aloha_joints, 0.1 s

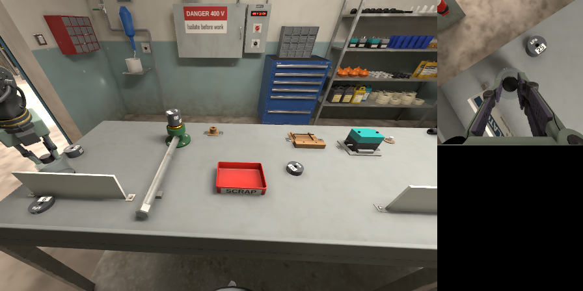R joints -102 104 71 71 -85 -95 145, 505 608 99, 15 33 -93, 91 -42 0, 28. Torso joints 574. Base. Camera 241 17 418, 78 16 -60, 20 -98 0
[-1.777, 1.811, 1.239, 1.239, -1.477, -1.659, 2.527, 0.23, 0.574, 0.000, 0.000, 0.000]

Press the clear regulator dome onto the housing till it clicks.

[-1.772, 1.819, 1.233, 1.232, -1.480, -1.668, 2.528, 0.16, 0.574, 0.000, 0.000, 0.000]
